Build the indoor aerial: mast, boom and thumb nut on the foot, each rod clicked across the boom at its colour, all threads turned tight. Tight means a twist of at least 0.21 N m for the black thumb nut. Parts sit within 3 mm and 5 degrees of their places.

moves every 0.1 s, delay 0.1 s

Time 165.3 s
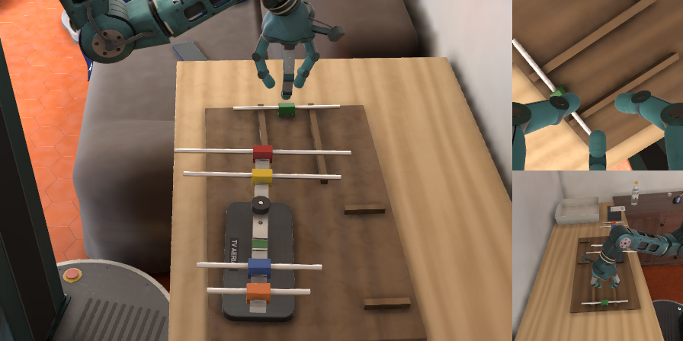C543 R521703527500599484415491448041t500471652i525514652m475515653e445664509

R505529524497498499500
R502524512
R500513504
hold
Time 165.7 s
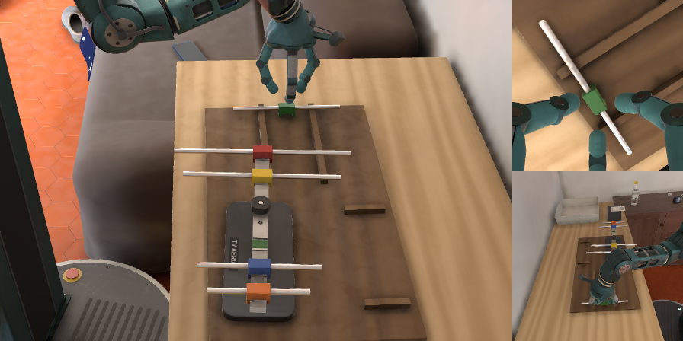C543 R523715538501598480416489446041t500471652i525514652m475515653e447662513

hold
hold
R501508500
R501515501501499500500
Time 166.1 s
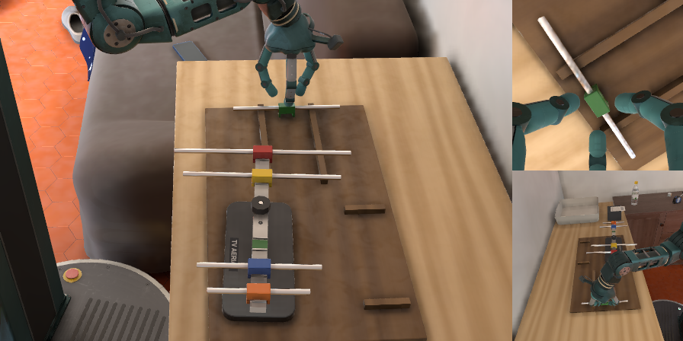C543 R522716538501598480416490446041t500471652i525514652m475515653e447662513

R500517500
R499514500
R499509500
hold
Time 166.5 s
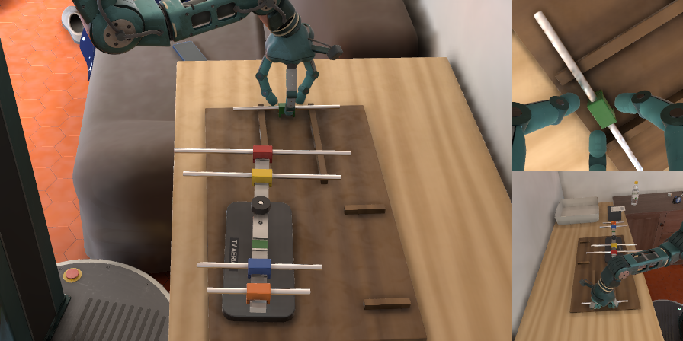C543 R523722538501598481417490445041t500471652i525514652m475515653e447663513

hold
Rt500503500i498499500m503498500
Rt500505500i496498500m505497500
hold
Rt500505500i496498500m505497500
